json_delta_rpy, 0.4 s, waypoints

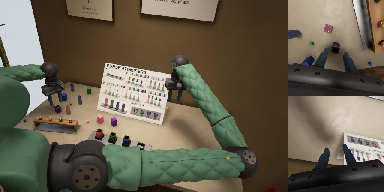R 529 -664 1033, 0 0 -100, 0 100 0, 40. L 702 -5 926, 0 0 -100, -64 77 0, 45. Base. Camera -342 -317 1638, 82 -17 -54, -16 -99 6

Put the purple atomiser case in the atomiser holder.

{"right": {"position": {"x": 0.2, "y": -0.3, "z": -0.3}}, "left": {"position": {"x": 1.1, "y": -0.3, "z": -37.5}}}
